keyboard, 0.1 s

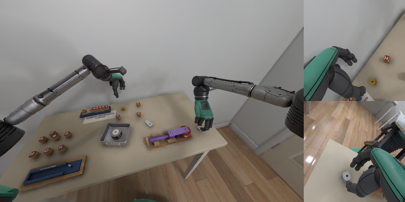R 251 442 323, 1 100 0, 7 0 -100, 35, tips 15 22 124, 24 72 125, 6 72 125, -10 40 66, -21 39 59. L -192 336 478, -1 100 0, -15 0 -99, 63, tips 15 -8 125, 24 -85 125, 6 -86 126, -10 -40 66, -21 -39 59. Base. Camera 489, -1 65 76, 100 2 0

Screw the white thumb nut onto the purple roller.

R> f4 x1
